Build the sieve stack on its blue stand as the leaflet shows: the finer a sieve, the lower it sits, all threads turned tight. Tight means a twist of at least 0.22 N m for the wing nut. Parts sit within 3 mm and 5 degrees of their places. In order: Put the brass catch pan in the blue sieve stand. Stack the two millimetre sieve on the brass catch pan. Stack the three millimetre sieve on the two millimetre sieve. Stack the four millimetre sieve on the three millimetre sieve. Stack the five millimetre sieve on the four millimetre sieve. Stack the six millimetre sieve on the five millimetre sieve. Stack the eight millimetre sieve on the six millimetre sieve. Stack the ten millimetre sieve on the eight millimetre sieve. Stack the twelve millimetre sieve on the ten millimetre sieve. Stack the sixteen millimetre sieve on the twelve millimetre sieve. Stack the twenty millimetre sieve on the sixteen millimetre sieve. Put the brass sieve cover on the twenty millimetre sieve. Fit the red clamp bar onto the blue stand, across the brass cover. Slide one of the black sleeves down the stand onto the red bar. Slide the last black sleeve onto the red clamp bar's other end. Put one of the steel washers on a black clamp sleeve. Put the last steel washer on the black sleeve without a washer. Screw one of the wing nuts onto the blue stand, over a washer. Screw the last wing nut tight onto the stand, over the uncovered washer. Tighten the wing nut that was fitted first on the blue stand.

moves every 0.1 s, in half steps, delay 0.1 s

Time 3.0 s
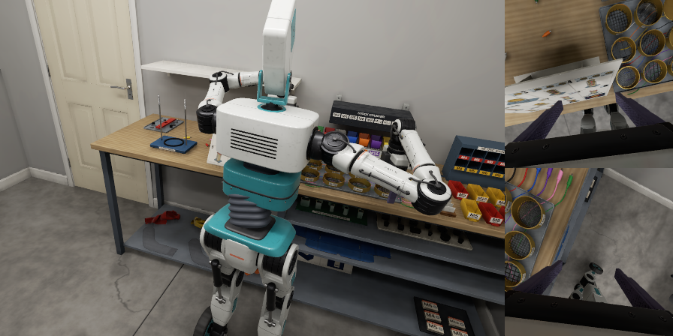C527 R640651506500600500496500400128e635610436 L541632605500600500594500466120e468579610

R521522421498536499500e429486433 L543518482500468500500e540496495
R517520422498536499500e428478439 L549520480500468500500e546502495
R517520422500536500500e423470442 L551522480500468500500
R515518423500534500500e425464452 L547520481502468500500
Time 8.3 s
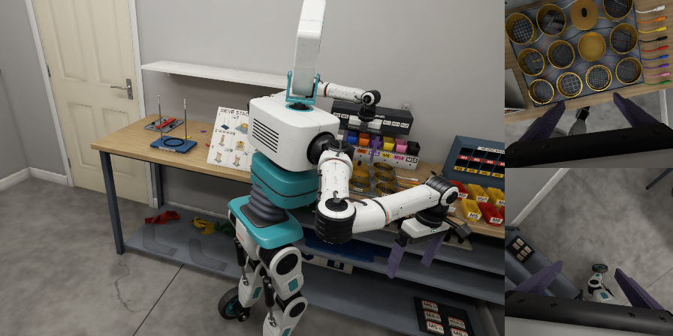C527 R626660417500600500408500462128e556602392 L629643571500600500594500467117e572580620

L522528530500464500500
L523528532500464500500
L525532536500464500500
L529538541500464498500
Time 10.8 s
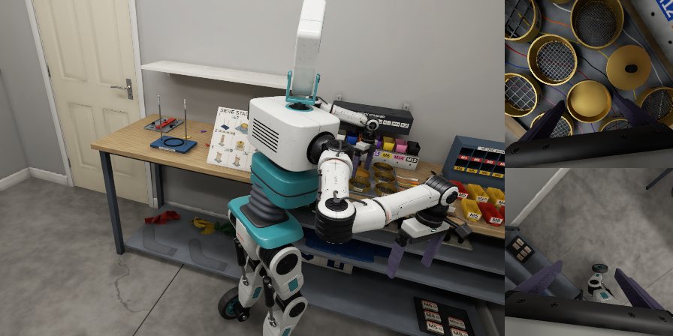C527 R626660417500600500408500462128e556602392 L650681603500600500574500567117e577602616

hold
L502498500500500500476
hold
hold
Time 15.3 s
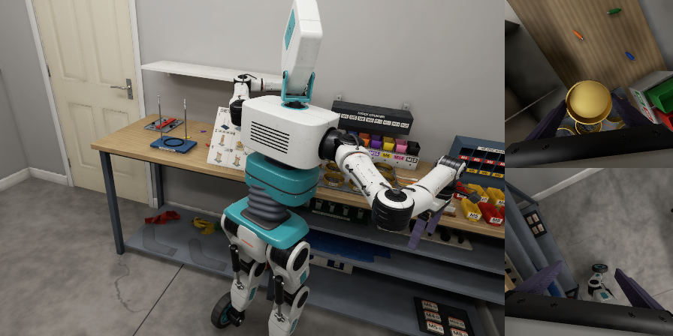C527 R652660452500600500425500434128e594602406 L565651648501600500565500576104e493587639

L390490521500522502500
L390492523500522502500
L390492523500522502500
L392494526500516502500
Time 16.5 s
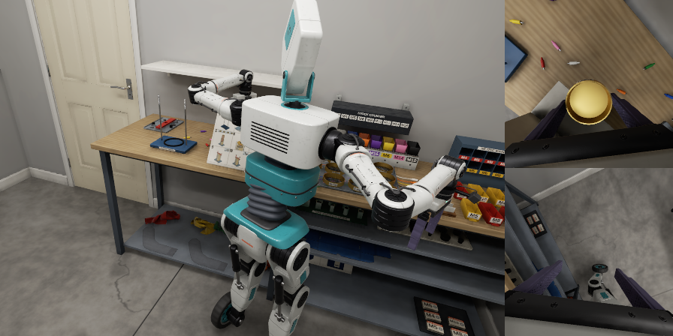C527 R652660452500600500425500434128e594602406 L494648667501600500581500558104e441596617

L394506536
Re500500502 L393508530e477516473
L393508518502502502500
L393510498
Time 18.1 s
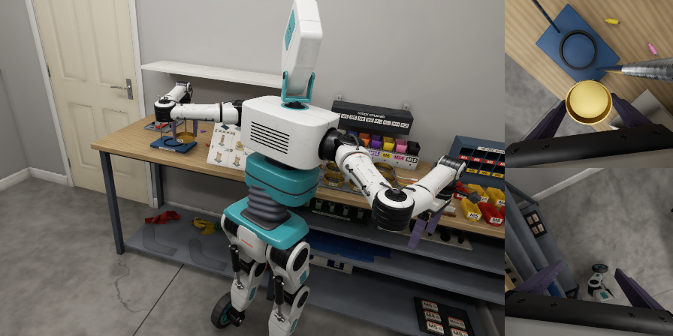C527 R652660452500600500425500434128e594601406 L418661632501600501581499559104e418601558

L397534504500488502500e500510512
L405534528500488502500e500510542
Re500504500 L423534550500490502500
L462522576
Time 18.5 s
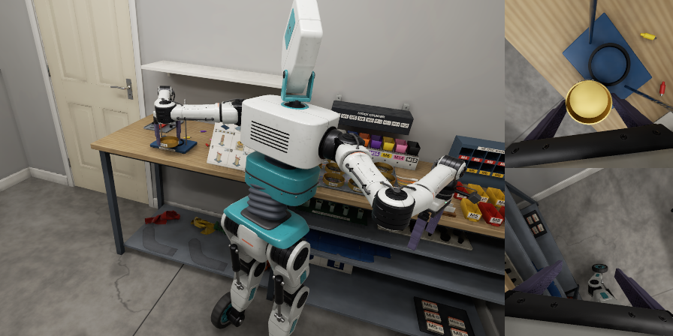C527 R652660452500600500425500434128e594600406 L397669635501600500575499566104e418603561

L498508591
L516500589
L520500575502500502500
L517502557
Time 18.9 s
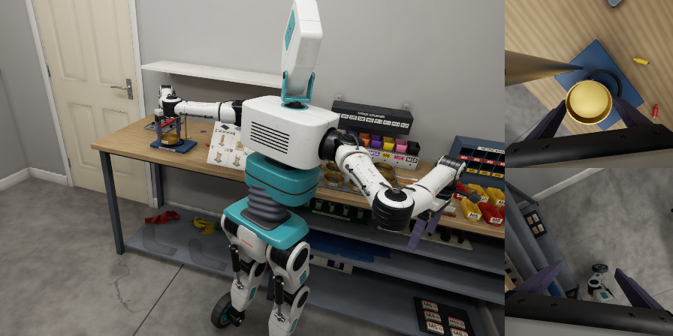C527 R652660452500600500425500434128e594601406 L396672654500600499574500567104e421602583

L512502542
L507500523
L503498508
hold
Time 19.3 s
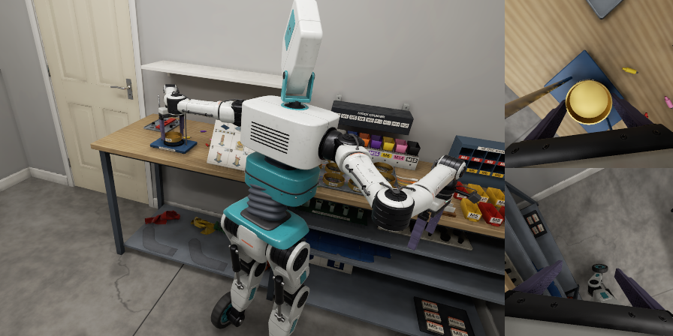C527 R652660452500600500425500434128e594601406 L398672660500600500574500567104e423602589

hold
L506504497
L511510493
L509516493
L505518497
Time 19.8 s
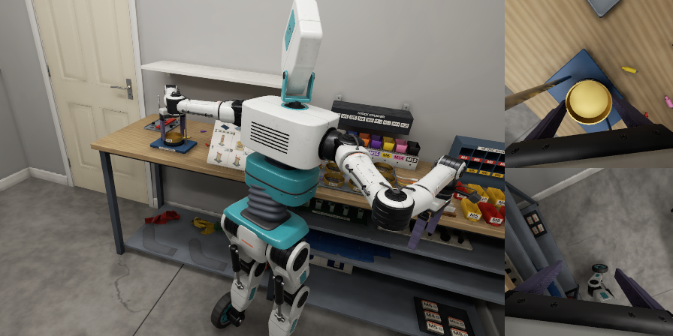C527 R652660452500600500425500434128e594601406 L399673659500600500574500567104e422602588

L500516500
L500514500
hold
hold
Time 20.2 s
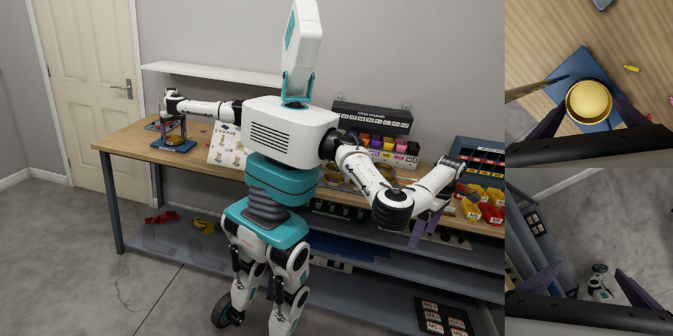C527 R652660452500600500425500434128e594601406 L400677659500600500574500567104e422603587

hold
L500504500500500500513
hold
hold
L498502500
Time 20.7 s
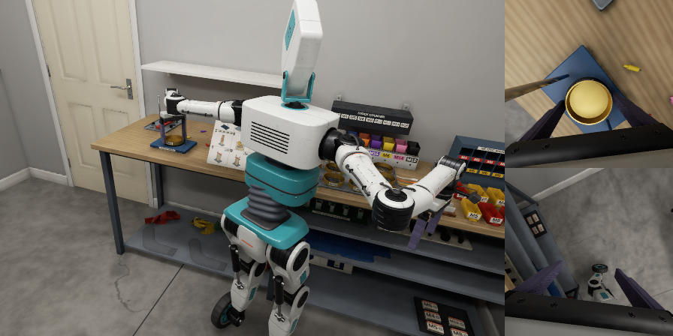C527 R652660452500600500425500434128e594601406 L400677659500600500574500567117e422603587

L498488498
L500468498
L496462483e495500479
Re500502500 L486472452
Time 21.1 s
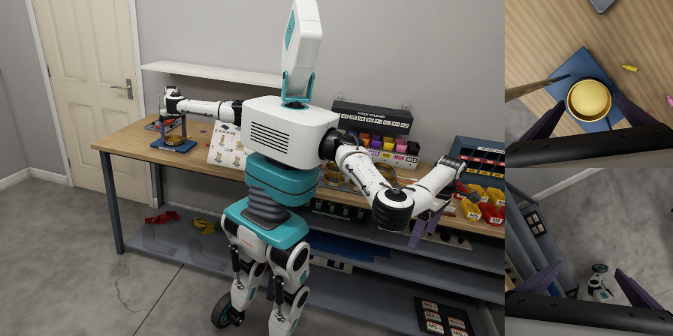C527 R652660452500600500425500434128e594601406 L400673658500600500574500567117e422602587

L478486426
L474490410
L492480410
L517464418
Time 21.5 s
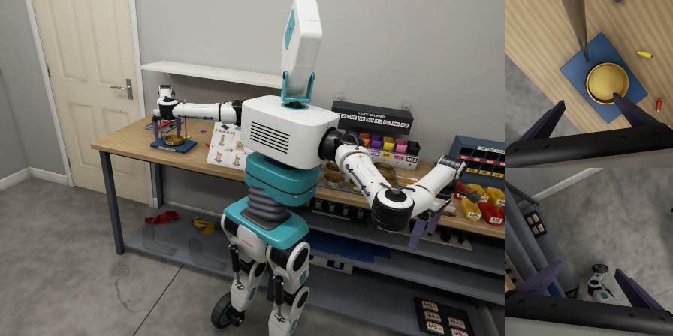C527 R652660452500600500425500434128e594602406 L395669642500600500574500567117e419603573

L543448437
L566438462
L579434486
L584432503e497488504
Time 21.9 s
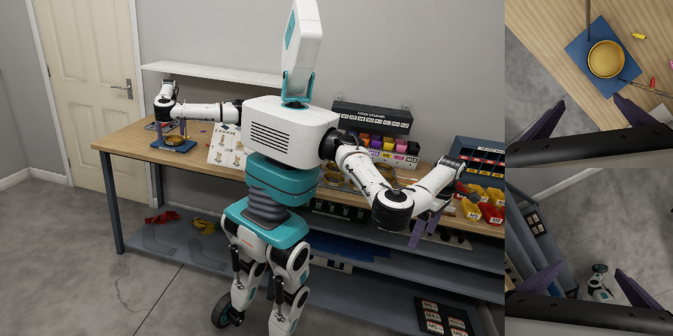C527 R652660452500600500425500434128e594602406 L406657630499600501574500567117e418599557

L584436519e499474520
L583446540e500454544
L577458557e504446563
L569468570e508458578
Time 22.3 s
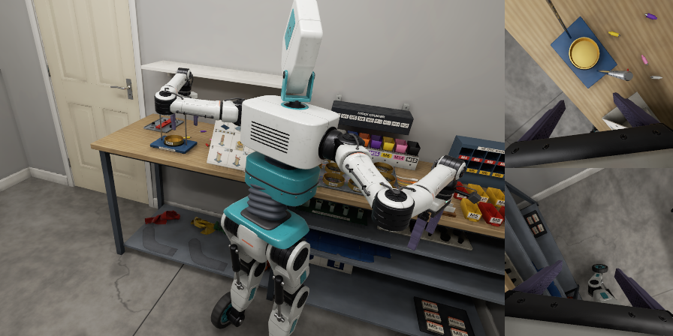C527 R652660452500600500425500434128e594602406 L425643637499600500574501567117e418590564

L555478568500498498500
L539486556
L521492535
L508498515
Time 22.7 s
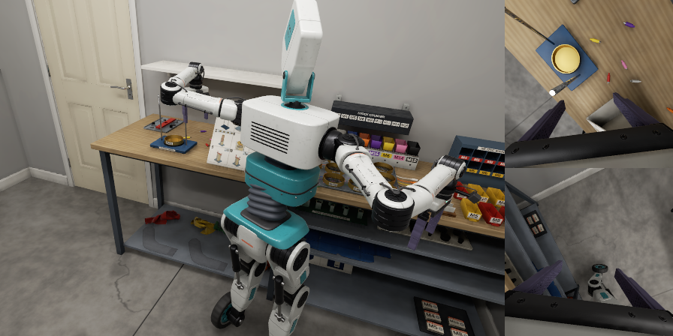C527 R652660452500600500425500434128e594602406 L434640649500600500574500568117e420587575

hold
L500500500
hold
B500500495
B500500481
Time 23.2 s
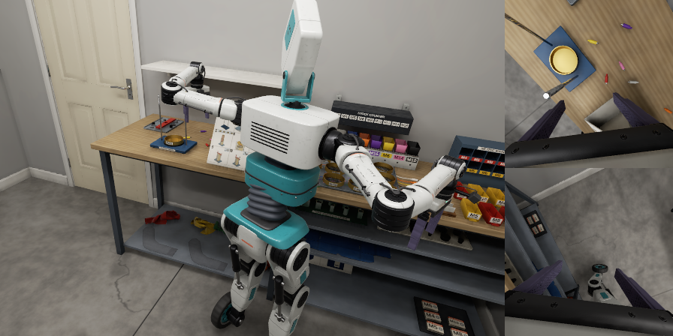C527 R652660452500600500425500434128e594602406 L434640650500600500574500568117e420587577

B500500463
R498500498 L502500500 B500500451
L504500502 B500500449
B500500458
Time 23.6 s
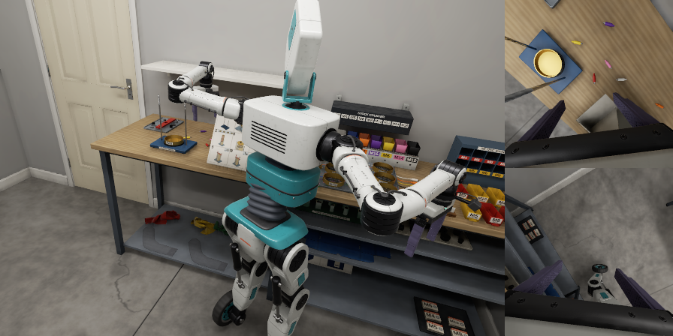C527 R644660438500600500418500443128e579602398 L451640660500600500581500559117e430587592

L498500500 B500500475
hold
R502500502 L496500498
hold
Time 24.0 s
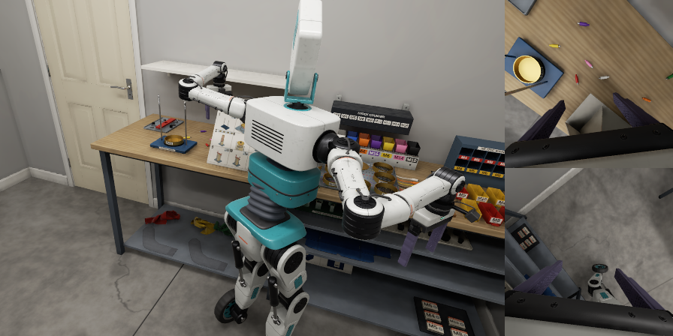C527 R639660431500600500414500448128e574602396 L461640665500600500585500553117e434587596

hold
hold
L519508511500508500500
L539514522500518500500
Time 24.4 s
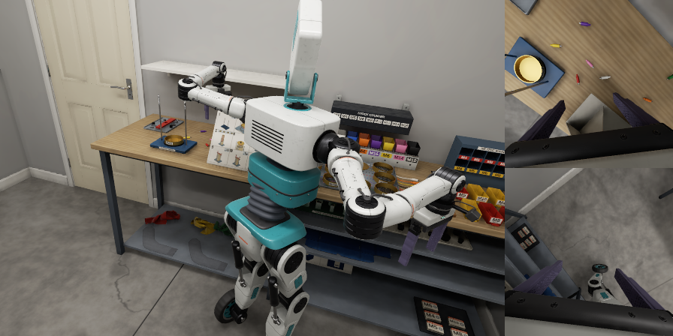C527 R640660432500600500415500448128e574602397 L461640665500600500585500553117e434587597

L561516527500526500500
L579514523500532500500
L592504504500536500500
L601492483500534500500
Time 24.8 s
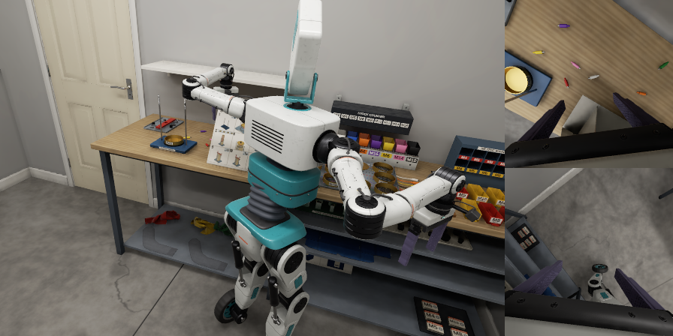C527 R640660432500600500414500448128e574602397 L473643670500600500593500537117e437588605

L605482471500528500500e524516541
L605480465500522500500
L605480465500518498500
L605480465500516498500
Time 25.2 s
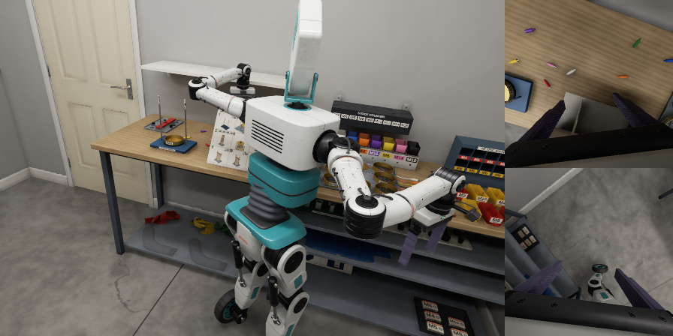C527 R640660432500600500414500448128e574601396 L495640665499600500599501516117e443590614

L605480467500514498500
L605480467498512500500
L607480467498512500500
L607480467500512498500
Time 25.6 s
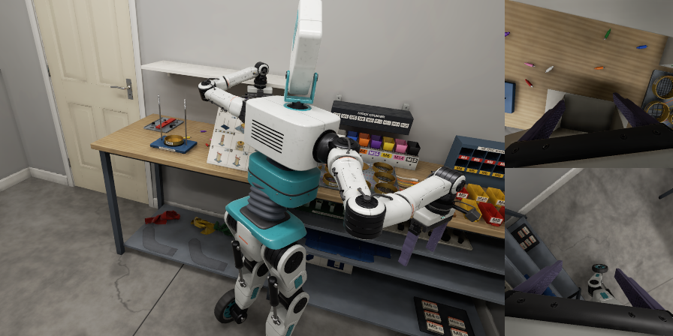C527 R640660432500600500414500448128e574601397 L521635656499600500600501504117e460596631

Re500500498 L605480467500512498500e591512554
Re502500500 L605482469500510500500e592494546
L607484471500510500500e596484538
L609488471500512498500e595480530
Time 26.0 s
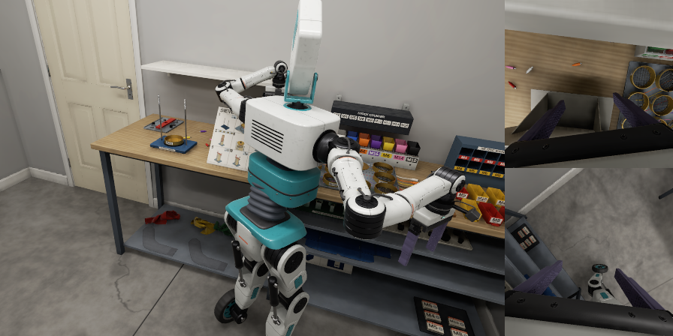C527 R640660432500600500414500448128e574601397 L541631650499600500600501496117e475596640

L609494471500514498500e593474522
L609500473500512498500e585460512
L609512477e582456504
L607520483500496498500e586468500
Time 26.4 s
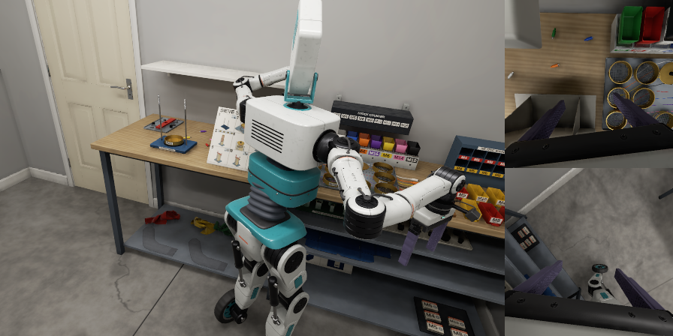C527 R640660432500600500414500448128e574602397 L565630644499600500599501487117e496590645

L604536491500482498500e584484496
L596552498500472498500e580502494
L584570506500466498500
L575584513500466498500
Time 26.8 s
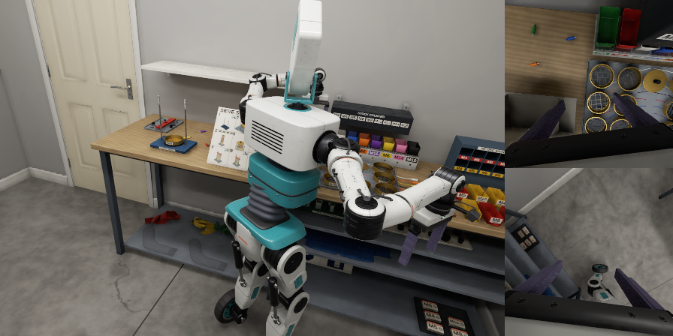C527 R640660432500600500414500448128e574602397 L588637642499600500600501498117e515586644

L571590515500466498500
L573588511500464498500
L578582507500464498500
L582576500502466498500
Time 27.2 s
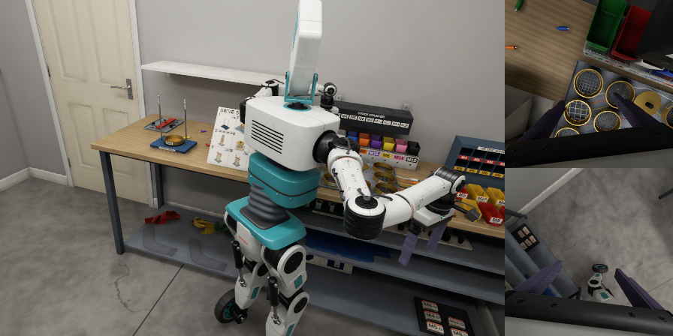C527 R640660432500600500414500448128e574602397 L606657644499600499596501527117e534594640

L586570494502466498500
L588560490500468498500
L574546489500476498500
L554532490502482498500
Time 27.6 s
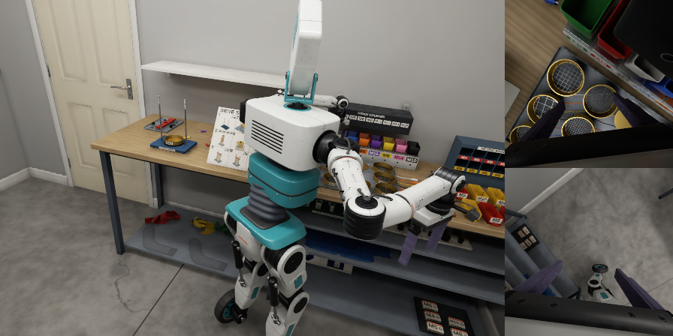C527 R640660432500600500414500448128e574602397 L625670642499600499587501549117e553600629

L528518495
hold
hold
L500502502
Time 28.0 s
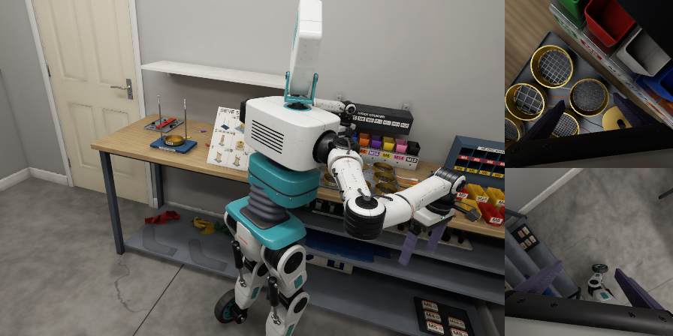C527 R640660432500600500414500448128e574602397 L630673641499600500584500554117e557602626

hold
hold
L500516500
L500532500500498500500
